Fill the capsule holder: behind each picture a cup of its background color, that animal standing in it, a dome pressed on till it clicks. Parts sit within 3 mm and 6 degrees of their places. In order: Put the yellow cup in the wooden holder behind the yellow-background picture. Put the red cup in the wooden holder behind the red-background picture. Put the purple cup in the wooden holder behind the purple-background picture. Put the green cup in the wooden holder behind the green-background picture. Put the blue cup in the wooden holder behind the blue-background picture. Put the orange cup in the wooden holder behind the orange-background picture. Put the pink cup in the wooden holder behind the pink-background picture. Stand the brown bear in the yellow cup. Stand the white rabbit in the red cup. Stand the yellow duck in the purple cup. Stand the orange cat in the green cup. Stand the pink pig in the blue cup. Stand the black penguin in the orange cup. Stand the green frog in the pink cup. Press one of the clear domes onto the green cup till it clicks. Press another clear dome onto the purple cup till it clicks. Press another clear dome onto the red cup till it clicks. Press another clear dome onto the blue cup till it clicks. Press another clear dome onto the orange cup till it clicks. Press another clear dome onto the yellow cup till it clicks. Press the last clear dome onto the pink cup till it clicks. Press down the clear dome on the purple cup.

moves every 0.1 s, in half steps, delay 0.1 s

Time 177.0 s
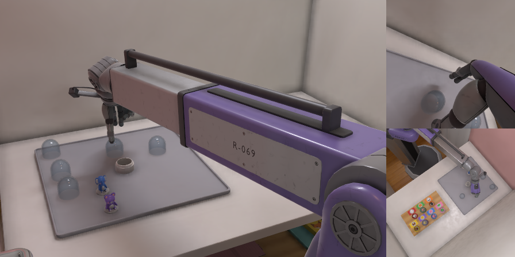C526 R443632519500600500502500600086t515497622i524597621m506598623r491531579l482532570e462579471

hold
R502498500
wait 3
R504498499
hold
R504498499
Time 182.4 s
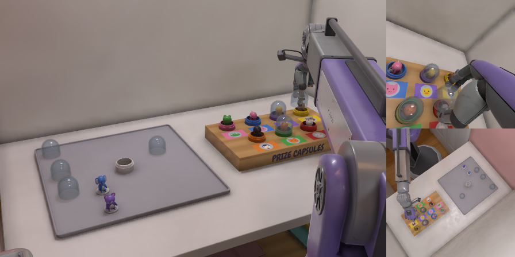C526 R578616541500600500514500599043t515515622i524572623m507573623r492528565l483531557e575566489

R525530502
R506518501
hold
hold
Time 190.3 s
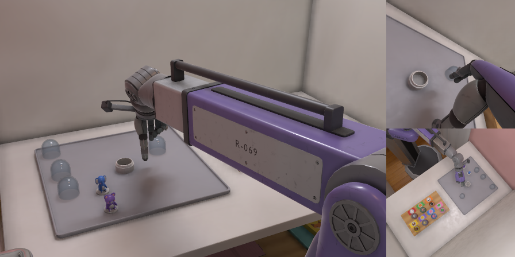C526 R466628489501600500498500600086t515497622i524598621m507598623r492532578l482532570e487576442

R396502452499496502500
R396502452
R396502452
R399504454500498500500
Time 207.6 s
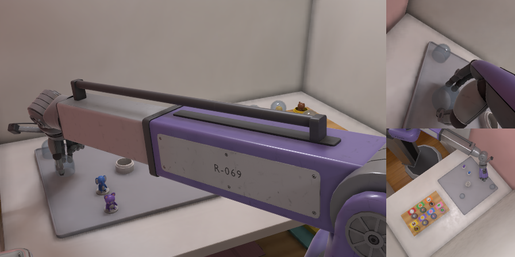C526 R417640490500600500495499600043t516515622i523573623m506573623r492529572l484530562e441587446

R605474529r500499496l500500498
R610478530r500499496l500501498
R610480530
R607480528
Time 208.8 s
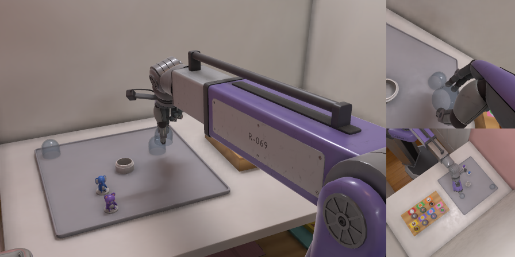C526 R481628508500600500494500600042t516515622i524573623m506572623r492528565l483531557e498576458

R607482528
R607482528
R607480528
R607480528
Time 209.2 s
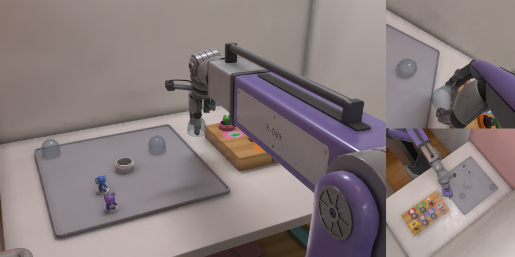C526 R503624514500600500494500600042t516515622i524573623m506572623r492528565l483531557e517573463

R607482528
R607482528t501514498r500501498
R605484529
R601490528
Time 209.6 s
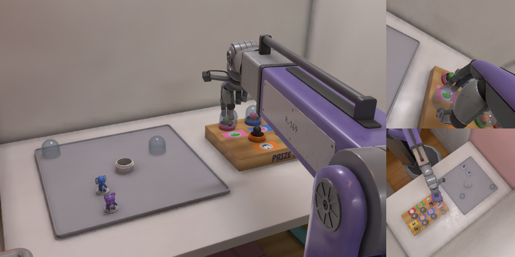C526 R525621520500600500494500600042t516515622i524573623m506572623r492528565l483531557e535570468

R588500525
R561510516
R532516507
R513512501
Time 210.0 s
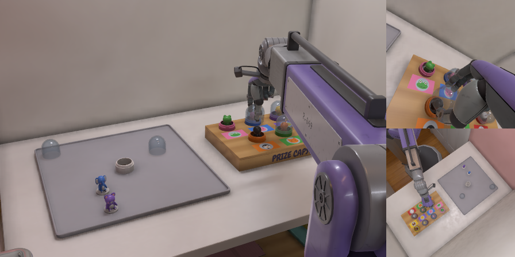C526 R543621525500600500494500600042t516515622i524573623m506572623r492529564l483531557e549570472

hold
hold
hold
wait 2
R496500499
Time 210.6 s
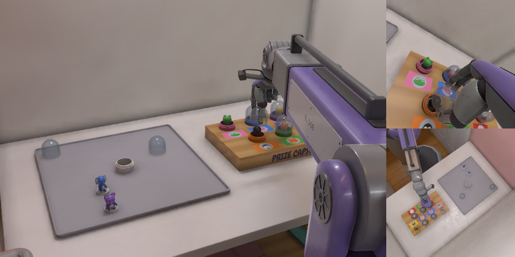C526 R545622525500600500494500600042t516515622i524573623m506572623r492529564l483531557e551571473

hold
hold
hold
R500514500
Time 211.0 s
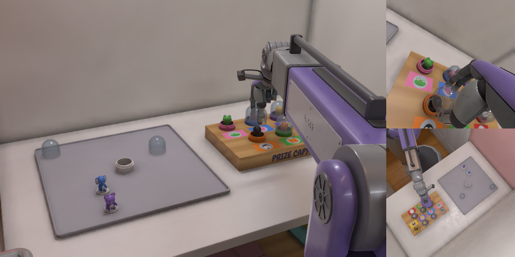C526 R544622525500600500494500600042t516515622i524573623m506572623r492529564l483531557e550571473

R500530500
R502538500
R501534498
R500526498
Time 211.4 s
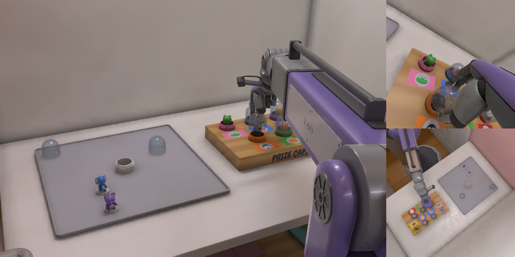C526 R544627525500600500494500600042t516515622i524573623m506572623r492529564l483531557e550576473

R500518500
R500512500
R500508498i499497500m500489497
R500504498
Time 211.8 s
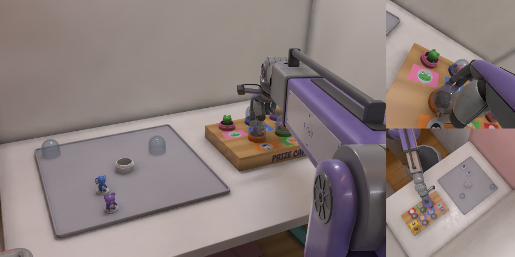C526 R544632526500600500494500600043t516515622i524573623m506572623r492529564l483531557e550579473

hold
hold
R500502498t500524495i499491499m500484495r499501499l501500502
R500504498t502536488i499484497m499477491
R500508498t502540485i498482496m499475490l501500501
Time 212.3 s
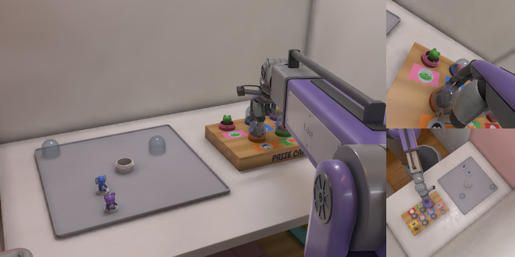C526 R544633525500600500494500600043t517515622i523573623m506573623r492529564l483531557e550580473

R500512500t502541484i498481496m499474489
R500516500t502541485r500500498
R500522500
R500524500i499480496m500475491
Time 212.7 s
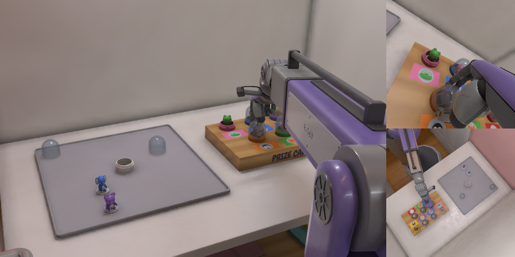C526 R544633525500600500494500600042t517516622i523573623m505573623r492529565l483531557e550580473

R500526500
R500528500
R500526498
R500518498
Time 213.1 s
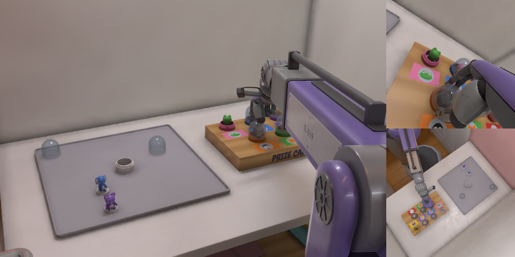C526 R544633525500600501495499600042t517516622i524573623m507573623r492529565l483531557e550581473

R500506498t502539486m499475491l501500500
R501498498
R501492498t502538487i497482496m499476491
R501492498t502537487
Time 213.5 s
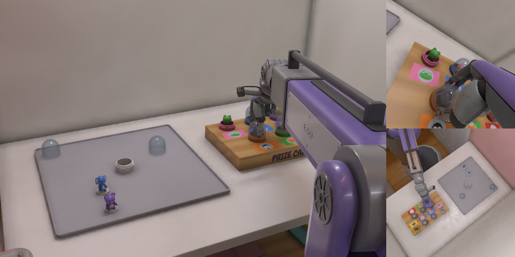C526 R544633525500600500495500600042t517516622i525573623m507573624r492529564l483531557e550580473

Rt502535488i497484496m498477492
Rt502534489m498478492
Ri498485497
Rt502536488i498483497m499477492
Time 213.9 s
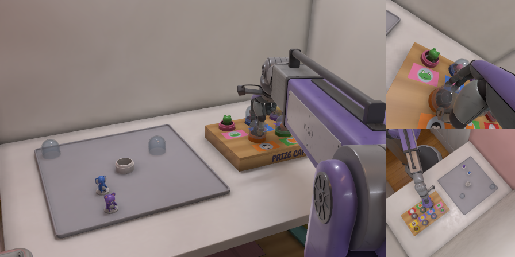C526 R545632525500600500494500600042t517516622i524573623m506573624r492529564l483531557e551579473

Rt502538486i498482496m499476491
R500500500500498500500t501521495i499491498m500487496r500500499l500500501
R500504500500496500500t500499500i500500499m501500500r500501500l499500500
R500506498500494500500i500501500m501501500r499500500l501500500
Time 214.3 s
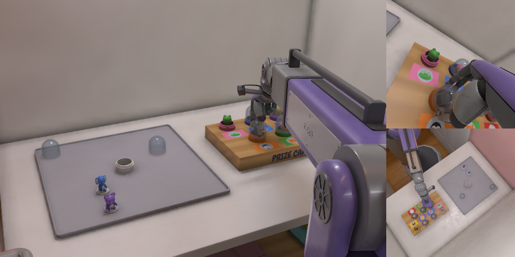C526 R545632525500600500494500600042t517516622i523573623m505573624r492529564l483531557e551579473

R500502498500494500500m500501500r499500500l501500500
R500502498500494500500t499500500i500500501m500501500r500499500l501500500
R500500500500494500500t499499500i500501500
R500498500t499496500i500504500m500505500l500500501
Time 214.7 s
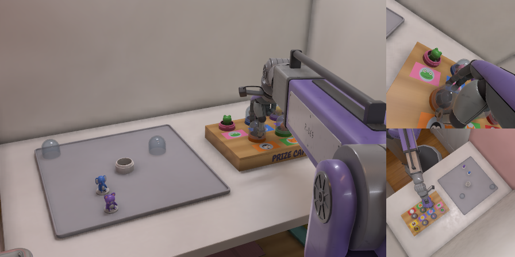C526 R544633525500600500490500599047t517514622i524575623m506575624r492529565l483531556e551580473

R500494500500498502500t498495500i500509500m500509499r500500504l500501505
R500478498t498495499i500509500m500509499r499502509l500500505
R500456498t499499500i500505500m500505499r499502509l500501509
R500434498t499502500l500500505
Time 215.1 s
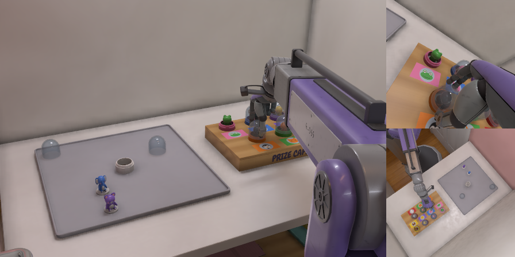C526 R544631525500600500488500599059t516509622i524583623m506583623r492529569l483531560e552579473

R500418500r500501505l499501507
R501422498r500501503l500500502
R501442498r500501503l500501502
R500466500l500501504
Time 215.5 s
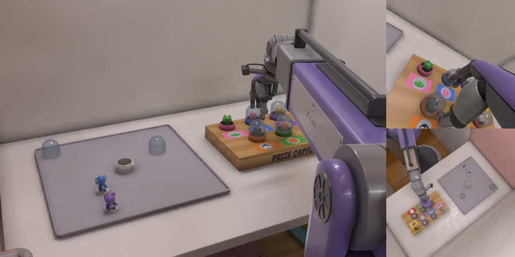C526 R544617525499600500488500599059t515511622i524584623m506584623r492531576l482531567e552567473

R498484500
hold
hold
hold
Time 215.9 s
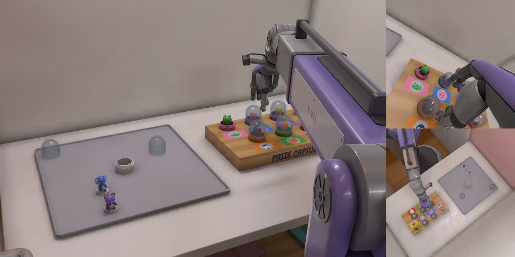C526 R544612525499600500488500599058t515511622i524584623m506584623r492532579l482532570e552563473

B501500505
B505499517
B509498534
R498500500 B513498549
B516498559
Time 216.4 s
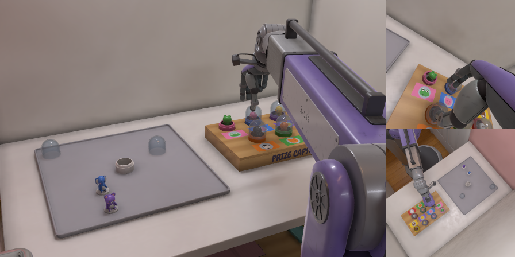C526 R533612525499600500483500599058t515511622i524584623m506584623r492532579l482532570e544563473

B518498565
B517498564
B515498556
B511498544
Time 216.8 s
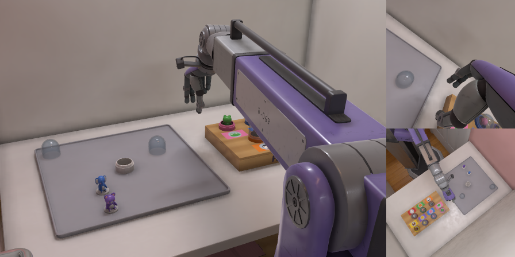C526 R494613520499600500465500594058t515511622i524584623m506584623r492532579l482532570e514563471

B507499527
hold
hold
hold
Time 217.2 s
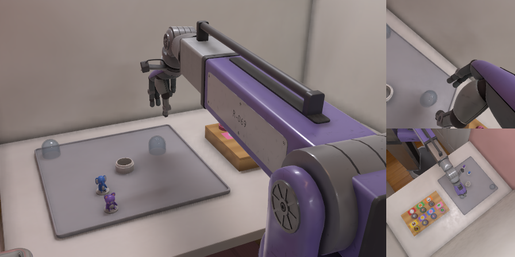C526 R476613516500600500457500590058t515511622i524584623m506584623r492532579l482532570e500563468

hold
R492512510500502500500t500498500i500502500m500501500
R487528522500504500500t500495500i500505500m500505500
R483548531500504498500t500492500i500508499m500508500
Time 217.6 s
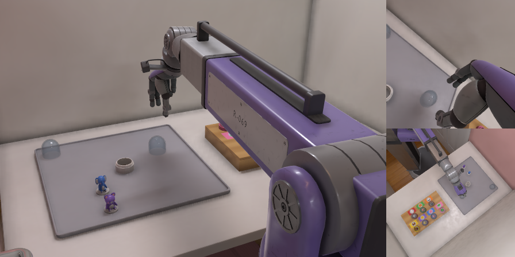C526 R476613516499600500458500591059t515511622i524584623m506585623r492532579l482532570e500564469

R483562531500504500500t500490500i500510499m500511500
R487568522t500490500i500509498m500510500
R493560512502502500500
R497544503502502500500
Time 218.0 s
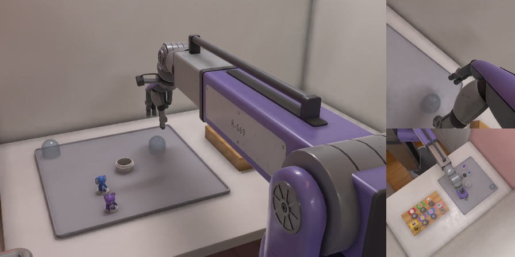C526 R473625522500600499460501592079t515501622i524595622m506595623r492532579l482532570e496574475

R500530498
hold
hold
hold
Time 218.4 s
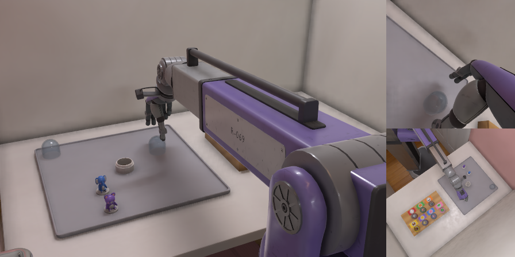C526 R473632523500600500461500592086t515497622i524598621m506598623r492532579l482532570e496580475

R500520500i500498501m500499500
R498542500t500504500i500495501m500495500
R498552500t500507500i500492502m500492500
R500546498t500510500i500490502m500490500
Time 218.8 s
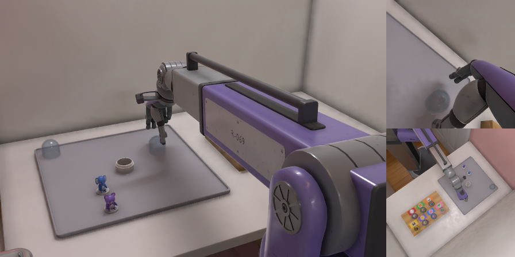C526 R473637523500600500461500592084t515497622i524596621m506597623r492532579l482532570e496583475

R500534498t500510500i500490501m500489500
R500520498t500509500i500490501m500489500
Rt500508500i500490500m500488500
Rt500507500i500491500m500489500
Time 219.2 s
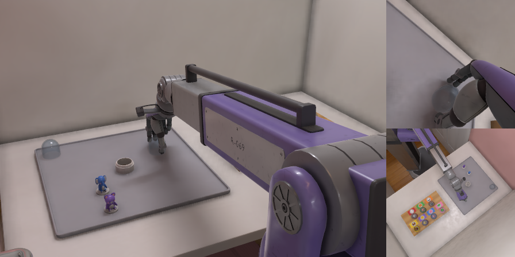C526 R472644523500600500461500592061t515508622i524584623m506584623r492532579l482532570e495590476

Rt500506500m500495500
Rt500507500i500495500m500496500
Rt500498499i500495499m500498499
Rt500502499i499493499m500495498r500499497l501500498
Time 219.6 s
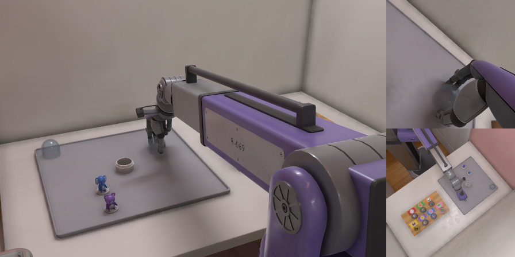C526 R472644523500600500461500592046t515515623i524575623m506576623r492532579l482532570e495590475

Rt501507498i499491499m500493498r500499496l501499496
R500496500t501511499i499495500l502499496
R500482498t501513498i500493499m500494499r500499496l502499496
R501464498t500513498i499491499m500492499r500499496l502499496
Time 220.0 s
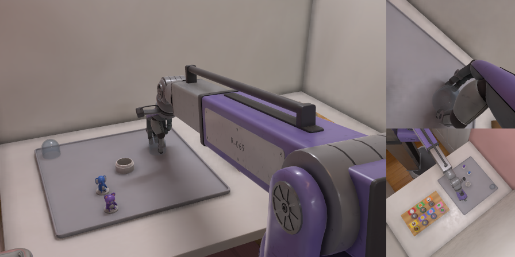C526 R472644523500600500461500592044t515514622i524572623m506573622r492531576l483531567e495590475

R504436499i499490499r500499496l501499496
R509412504r500499496l501499496
R532406513500504500500t500510498i499492499r500499496l500499496
R557418524500508500500t501511498r500499496l500500497
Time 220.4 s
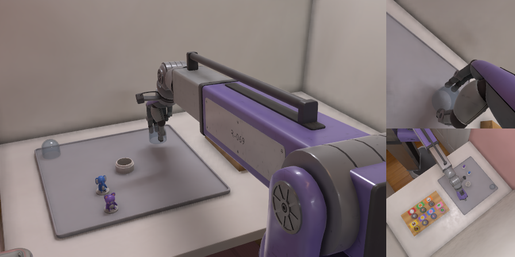C526 R473633523500600500461500592042t515514622i524571623m506572623r492530572l484530562e496580475

R584442534500512500500r500499496
R597464539500514500500t501510498i500493499m500494499r500499496l500501499
R604482541500516500500t500508499i500494499m500495499r500500496l500501499
R605488543500516500500t500506499i500495499m500496499
